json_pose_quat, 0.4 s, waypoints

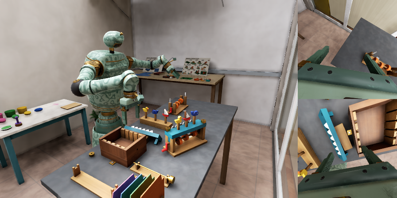R 531 -459 134, -1 -3 -100, -20 -98 3, 88. L 571 327 220, 70 11 -71, 17 -99 2, 110. Base. Camera 961 -1160 503, -40 86 -31, 91 41 -4
{"right": {"position": [0.531, -0.459, 0.134], "rotation": [0.013, 0.995, -0.100, -0.004], "gripper": 0.088}, "left": {"position": [0.571, 0.327, 0.220], "rotation": [0.023, -0.920, -0.083, -0.382], "gripper": 0.110}, "base": [0.000, 0.000, 0.000]}

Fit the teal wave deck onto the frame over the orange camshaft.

{"right": {"position": [0.532, -0.460, 0.133], "rotation": [0.012, 0.995, -0.100, -0.004]}, "base": [0.013, 0.003, -0.198]}
